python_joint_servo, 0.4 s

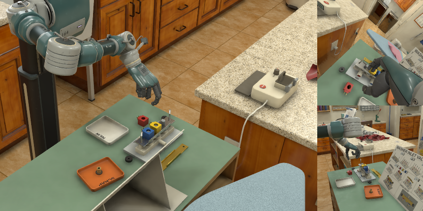R joints 97 24 -109 123 49 -81 107, 462 32 999, 0 1 -100, 100 0 0, 51, tips 14 14 124, 24 80 125, 6 80 125, -10 41 65, -22 39 59. Torso joints 755. Base. Camera 1312 -1154 2045, -45 67 -59, 81 59 5
arm.servo_j([1.698, 0.427, -1.903, 2.142, 0.863, -1.407, 1.865])
arm.gripper.move(0.051)
arm.move_thumb(0.014, 0.014, 0.124)
arm.move_index(0.024, 0.080, 0.125)
arm.move_middle(0.006, 0.080, 0.125)
arm.move_ring(-0.010, 0.041, 0.065)
arm.move_little(-0.022, 0.039, 0.059)
torso.move(0.755)
base.move(0.000, 0.000, 0.000)

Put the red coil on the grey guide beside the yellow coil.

arm.servo_j([1.556, 0.319, -2.004, 2.120, 0.704, -1.441, 2.020])
arm.move_thumb(0.015, 0.014, 0.124)
arm.move_index(0.024, 0.079, 0.125)
arm.move_ring(-0.010, 0.041, 0.066)
arm.move_little(-0.021, 0.039, 0.059)
torso.move(0.752)
